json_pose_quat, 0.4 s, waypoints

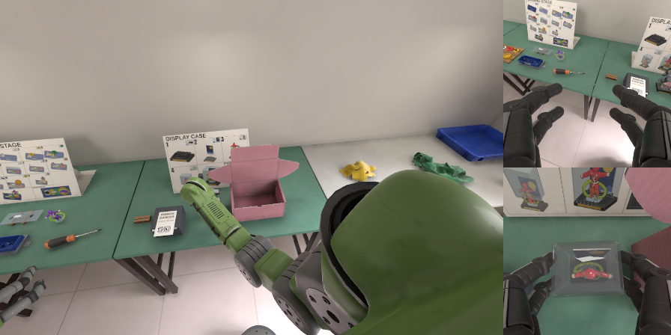R 660 -215 91, 43 -26 -87, -46 -89 4, 77, tips 18 -47 146, 18 46 146, -18 47 147, -18 -46 146. L 501 290 365, 80 -17 -58, -21 -98 0, 65, tips 19 41 147, 18 -41 147, -18 -41 147, -18 41 147. Base. Head -37 45. Camera 99 -48 845, 57 -42 -71, -60 -80 0
{"right": {"position": [0.660, -0.215, 0.091], "rotation": [0.082, 0.940, -0.223, 0.246], "gripper": 0.077, "thumb": [0.018, -0.047, 0.146], "index": [0.018, 0.046, 0.146], "middle": [-0.018, 0.047, 0.147], "ring": [-0.018, -0.046, 0.146]}, "left": {"position": [0.501, 0.290, 0.365], "rotation": [0.048, 0.883, -0.092, 0.457], "gripper": 0.065, "thumb": [0.019, 0.041, 0.147], "index": [0.018, -0.041, 0.147], "middle": [-0.018, -0.041, 0.147], "ring": [-0.018, 0.041, 0.147]}, "base": [0.000, 0.000, 0.000], "head": [-0.642, 0.783]}

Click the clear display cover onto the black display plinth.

{"right": {"position": [0.654, -0.213, 0.087], "gripper": 0.062, "thumb": [0.018, -0.006, 0.135], "index": [0.018, -0.013, 0.125], "middle": [-0.018, -0.012, 0.125], "ring": [-0.018, 0.013, 0.123]}, "left": {"position": [0.500, 0.290, 0.365], "gripper": 0.066, "thumb": [0.019, 0.040, 0.147]}, "head": [-0.639, 0.783]}
